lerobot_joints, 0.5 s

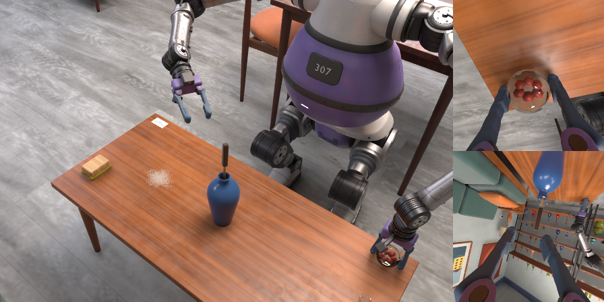R joints 49 60 -63 102 -58 26 -58, 554 -186 326, 47 81 -35, -87 50 0, 45. L joints 67 59 -116 86 -103 44 -144, 409 419 24, 0 0 -100, 0 -100 0, 69. Torso joints 29. Camera 1260 447 1080, -58 -43 -69, -62 79 3
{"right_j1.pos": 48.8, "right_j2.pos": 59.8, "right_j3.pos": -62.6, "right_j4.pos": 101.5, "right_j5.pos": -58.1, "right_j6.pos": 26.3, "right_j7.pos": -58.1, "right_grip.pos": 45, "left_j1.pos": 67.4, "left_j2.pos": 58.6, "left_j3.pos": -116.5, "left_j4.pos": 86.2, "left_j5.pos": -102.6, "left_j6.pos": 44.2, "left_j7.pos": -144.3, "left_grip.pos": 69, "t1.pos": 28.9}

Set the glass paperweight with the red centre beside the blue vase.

{"right_j1.pos": 48.8, "right_j2.pos": 59.8, "right_j3.pos": -62.6, "right_j4.pos": 101.6, "right_j5.pos": -58.1, "right_j6.pos": 26.3, "right_j7.pos": -58.1, "right_grip.pos": 45, "left_j1.pos": 70.8, "left_j2.pos": 59.1, "left_j3.pos": -115.5, "left_j4.pos": 93.4, "left_j5.pos": -105.8, "left_j6.pos": 49.5, "left_j7.pos": -137.6, "left_grip.pos": 50, "t1.pos": 28.9}
